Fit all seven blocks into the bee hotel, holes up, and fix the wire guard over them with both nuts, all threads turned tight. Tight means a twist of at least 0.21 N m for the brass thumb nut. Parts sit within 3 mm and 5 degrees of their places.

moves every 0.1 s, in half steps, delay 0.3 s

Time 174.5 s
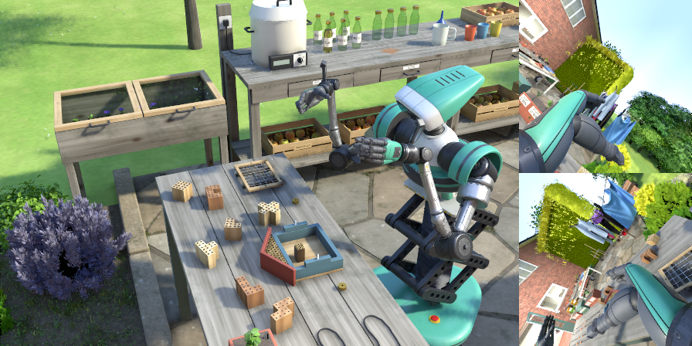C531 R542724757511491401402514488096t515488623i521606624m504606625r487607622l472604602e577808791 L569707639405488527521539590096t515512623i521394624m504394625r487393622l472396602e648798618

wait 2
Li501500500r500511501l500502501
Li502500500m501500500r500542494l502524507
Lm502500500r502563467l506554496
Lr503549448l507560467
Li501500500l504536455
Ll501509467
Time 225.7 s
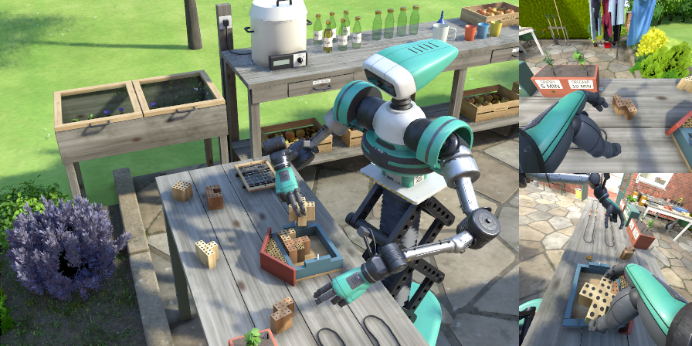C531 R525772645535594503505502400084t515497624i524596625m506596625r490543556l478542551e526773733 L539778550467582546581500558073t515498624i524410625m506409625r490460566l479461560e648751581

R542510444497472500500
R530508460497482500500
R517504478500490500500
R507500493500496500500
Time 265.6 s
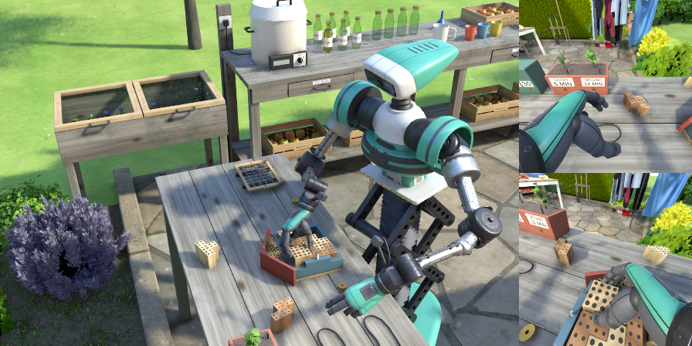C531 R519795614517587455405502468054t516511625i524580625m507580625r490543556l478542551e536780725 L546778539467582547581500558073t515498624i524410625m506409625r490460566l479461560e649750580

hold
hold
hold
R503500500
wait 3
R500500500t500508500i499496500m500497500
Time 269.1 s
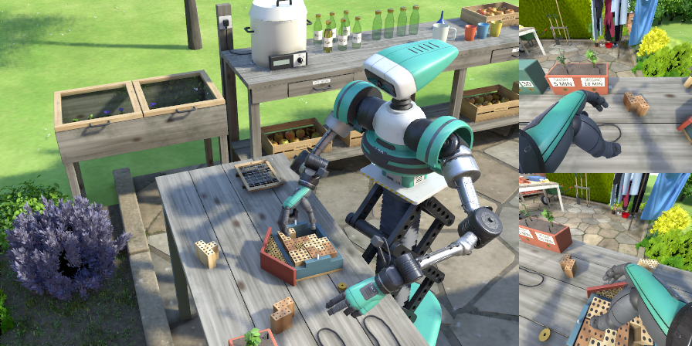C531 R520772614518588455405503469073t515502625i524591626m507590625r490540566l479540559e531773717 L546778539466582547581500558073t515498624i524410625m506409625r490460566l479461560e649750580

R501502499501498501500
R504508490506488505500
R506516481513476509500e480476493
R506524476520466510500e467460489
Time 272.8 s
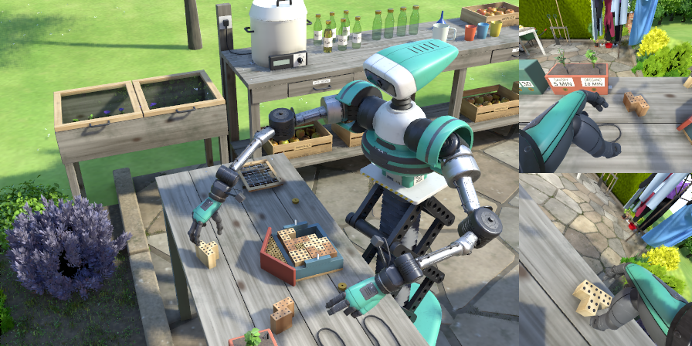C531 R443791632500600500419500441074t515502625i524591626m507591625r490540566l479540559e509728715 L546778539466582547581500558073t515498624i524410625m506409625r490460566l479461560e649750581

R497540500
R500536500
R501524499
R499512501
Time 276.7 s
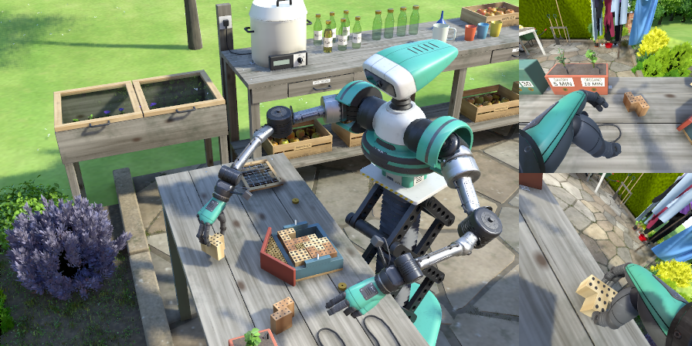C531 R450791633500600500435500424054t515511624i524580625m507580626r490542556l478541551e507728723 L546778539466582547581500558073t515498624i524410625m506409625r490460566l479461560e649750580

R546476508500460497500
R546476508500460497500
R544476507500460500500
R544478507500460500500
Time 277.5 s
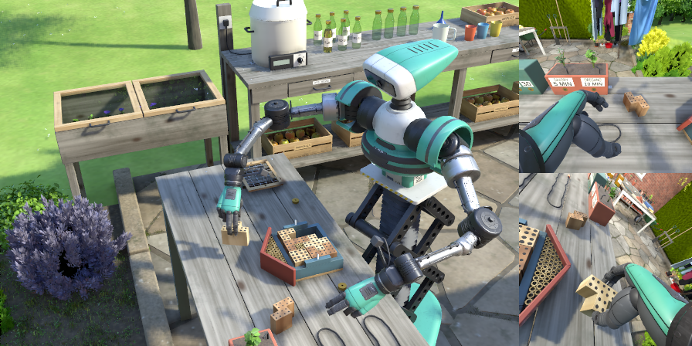C531 R469782636499600500488500401054t515511624i524580625m507580626r490542556l478541551e506727735 L546778539467582547581500558073t515498624i524410625m506409625r490460566l479461560e649750581

R546484508500460500500e499498501
R546486508500460500500e499496499
R543488509501460499500e501498499
R543490509501460499500
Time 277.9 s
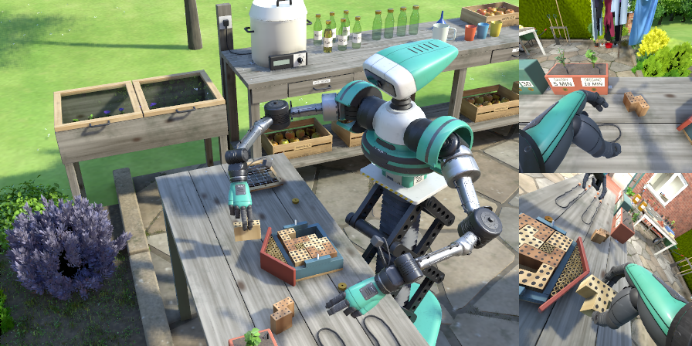C531 R478779638499600500517500401054t515511624i524580625m507580626r490542556l478541551e506728736 L546778539467582547581500558073t515498624i524410625m506409625r490460566l479461560e649750580

R544490507501460499500
R547490507500460500500t502516498r500501500
R546492508500460500500
R544492507500460500500
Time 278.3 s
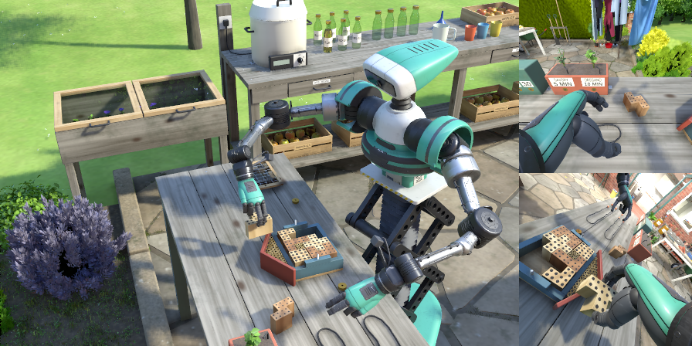C531 R487777639500600500544500410054t515511624i524580625m507580626r490542556l478541551e506728735 L546778539466582547581500558073t515498624i524410625m506409625r490460566l479461560e649750580

R543492509501460499500
R546492508501460499500
R546492508500462500500e499496486
R544494507500462500500e500494484
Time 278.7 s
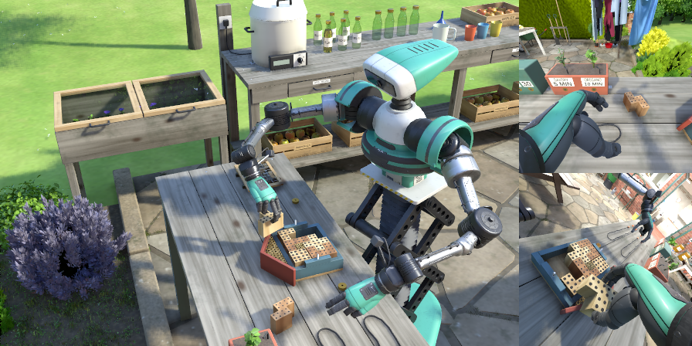C531 R496775641499600500568501427054t516511624i524580625m507580626r490543556l478541551e506729733 L546778539467582547581500558073t515498624i524410625m506409625r490460566l479461560e649750581

R543494509501460499500e502496483
R544494507501460499500
R544498507500460500500t500515499m499492498
R544498507500460500500
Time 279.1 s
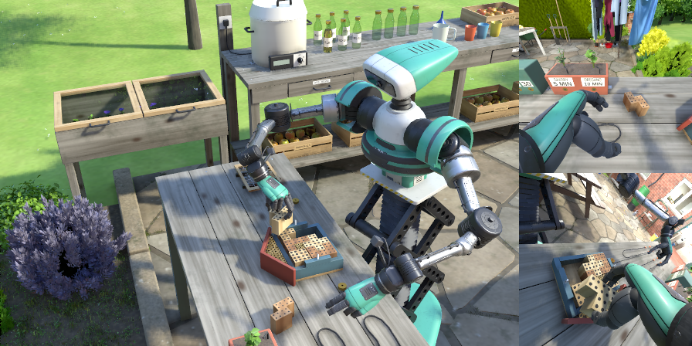C531 R506774642499600500586501449054t516511624i524580625m507580626r490543556l478541551e506728730 L546778539466582547581500558073t515498624i524410625m506409625r490460566l479461560e649750580

R546500508500460500500
R546500508501460499500
R546504508501460499500
R544508507500460500500e504498477
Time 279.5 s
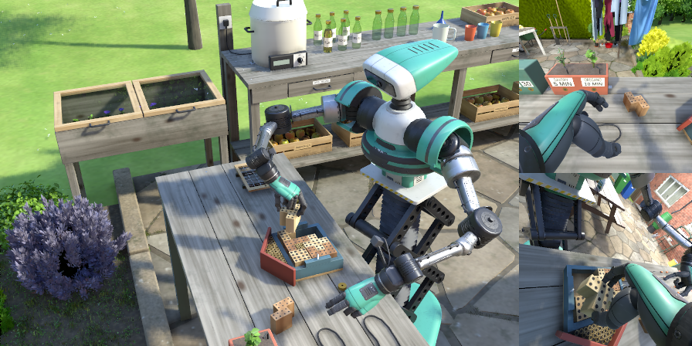C531 R515774644499600500597501476054t516510624i524580625m506579625r490543556l478541551e507729726 L546778539467582547581500558073t515498624i524410625m506409625r490460566l479461560e649750580

R544510507500462500500
R543510509500462500500
R543514509500462500500
R539520507500464500500
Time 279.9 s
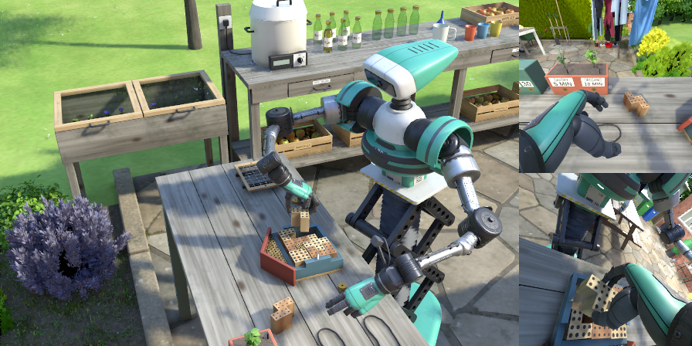C531 R524776645499600499600501505054t516510624i524580625m506579625r490543556l478541551e507729722 L546778539466582547581500558073t515498624i524410625m506409625r490460566l479461560e649750580

R530524505501472499500
R519522503501484499500
R507514501t499516498
R501504501
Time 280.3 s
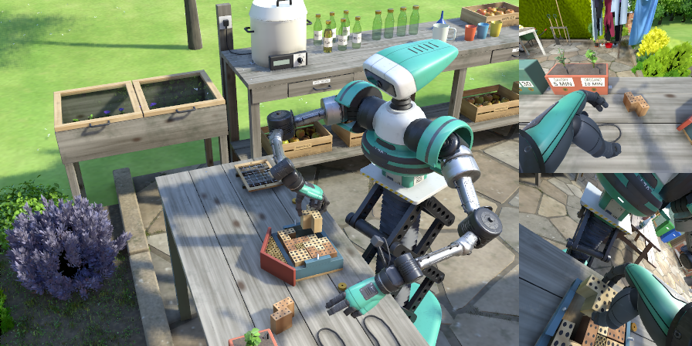C531 R532780647500600499596501529054t516510624i524580625m506579625r490543556l478541551e509732717 L546778539466582547581500558073t515498624i524410625m506409625r490460566l479461560e649750580

hold
hold
hold
R504500498
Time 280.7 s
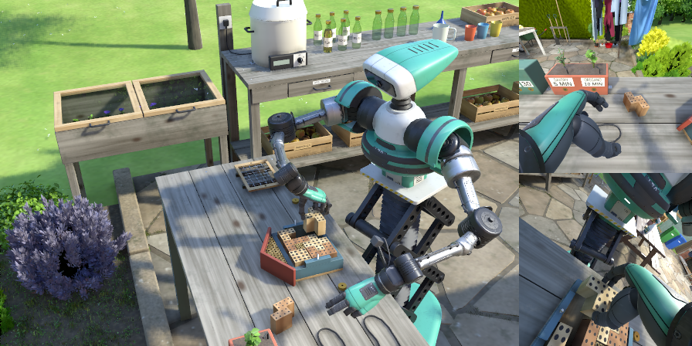C531 R533782647500600500595500532054t515511624i524580625m506580625r490543556l478541551e509733717 L546778539466582547581500558073t515498624i524410625m506409625r490460566l479461560e649750580

R505500497499502499500
R504502498
R500502500
R500508500
R500512500
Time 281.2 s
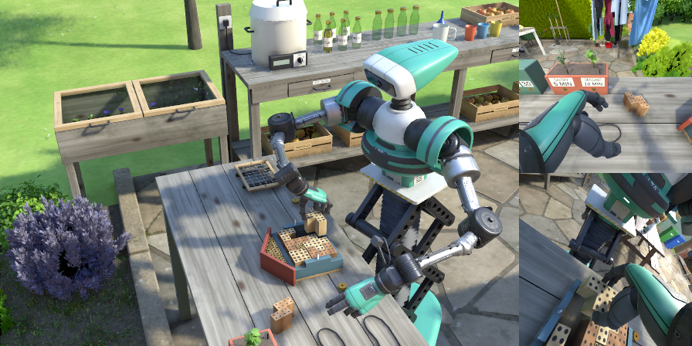C531 R534782646501600499595500531054t515511624i524580625m506580625r490543556l478541551e509733717 L546778539466582547581500558073t515498624i524410625m506409625r490460566l479461560e649750580

R501514499
R500514497
R498512496499500501500
R497510497e500496497
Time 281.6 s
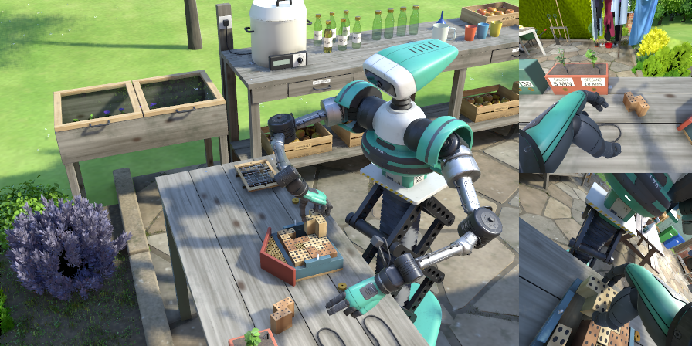C531 R534784646501600499595500531054t515511624i524580625m506580625r490543556l478541551e509734717 L546778539467582547581500558073t515498624i524410625m506409625r490460566l479461560e649750580

R499510499
R500512500
R500514500
R500516500
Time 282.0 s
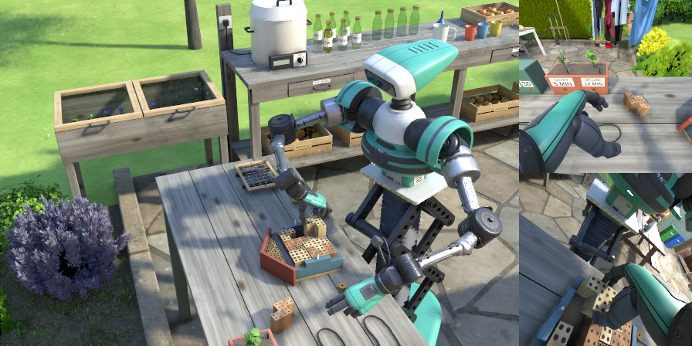C531 R533787646500600499595500531054t515511624i524580625m506580625r490543556l478541551e510734716 L546778539466582547581500558073t515498624i524410625m506409625r490460566l479461560e649750580

R501522501
R503528500t502515498
R501528501
R501526501
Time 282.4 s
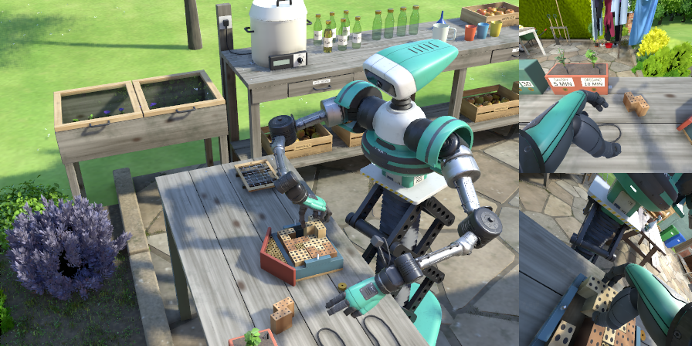C531 R534791646500600499595500531054t515511624i524580625m506580625r490543556l478541551e510736716 L546778539466582547581500558073t515498624i524410625m506409625r490460566l479461560e649750580

R501522501
R500518500
R500510500
R500504500
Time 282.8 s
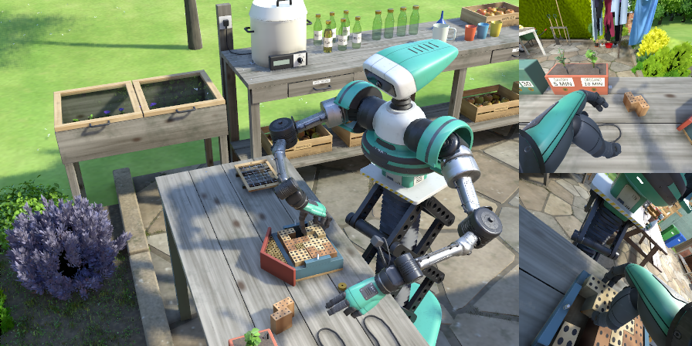C531 R534797646500600499595500531054t516511624i524580625m506580625r490543556l478541551e511739716 L546778539467582547581500558073t515498624i524410625m506409625r490460566l479461560e649750580

hold
Rt500515499m500492498
hold
hold
R500500500t500508500i499497500m500496500
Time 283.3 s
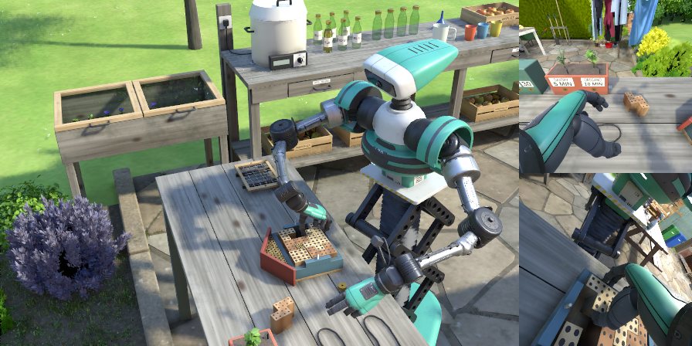C531 R534798646500600499595501531054t516510624i524580625m506580625r490543556l478541551e511740716 L546778539466582547581500558073t515498624i524410625m506409625r490460566l479461560e649750580

Rt500501500i500501500m500500501
Rt500499500m500501500
Rt500499500i500502500m500502500
Rt500498500i500502500m500502500
Rt500498500i500503500m500503500
Rt500493500i500509500m500509500r500499502l500500502
Rt500495500r500498506l500499503
Rl501498506
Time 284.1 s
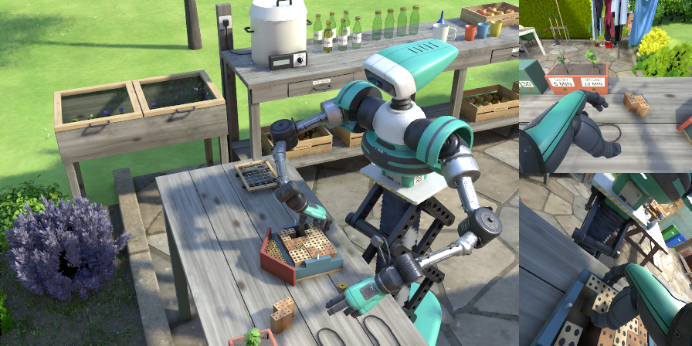C531 R534798646500600499595500531060t516507624i524582625m506582626r490543556l478541551e511740716 L546778539466582547581500558073t515498624i524410625m506409625r490460566l479461560e649750580

Rt499500500
R501494501r500500502l500500503
R501488501r500500502l500500502
R500476500r500500502l500500502
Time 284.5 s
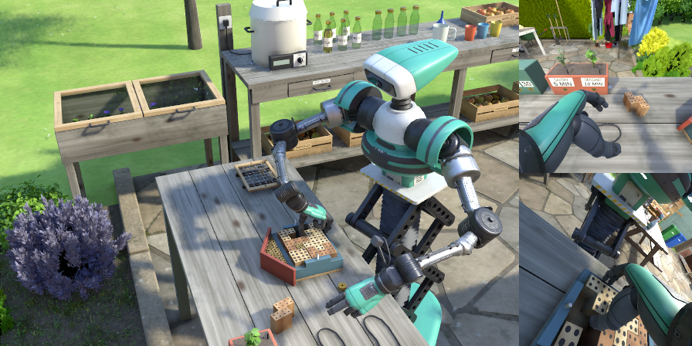C531 R534798646500600499595501531073t516502624i524591625m506591626r490541562l479540556e511740716 L546778539466582547581500558073t515498624i524410625m506409625r490460566l479461560e649750580

R500466500r500500502
R500468500r500500502e496480502
R500482500
hold
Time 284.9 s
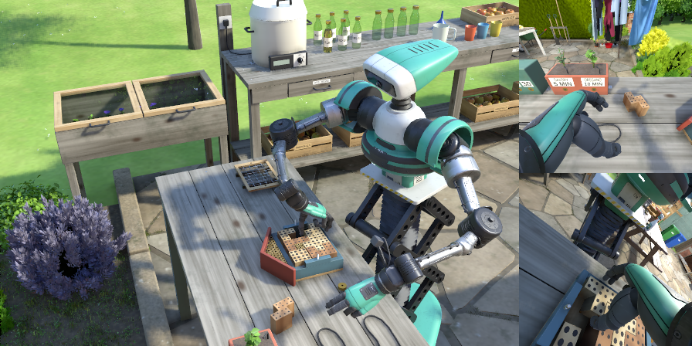C531 R534795646500600498595501531073t515503624i524591625m506591626r490541564l479539559e511738716 L546778539466582547581500558073t515498624i524410625m506409625r490460566l479461560e649750580

hold
hold
R493498502497500500500
R483496501492502501500
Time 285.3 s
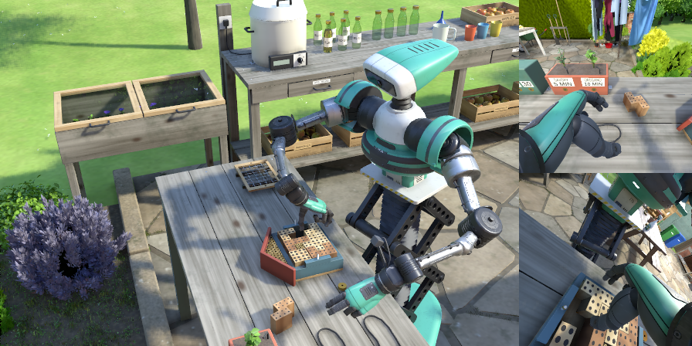C531 R534792646500600498595500531073t515503624i524591625m506591626r490540566l479540559e510736716 L546778539466582547581500558073t515498624i524410625m506409625r490460566l479461560e649750581

R465492501480502501500
R449490500469504502500
R439488500463504502500
R438488498462504504500
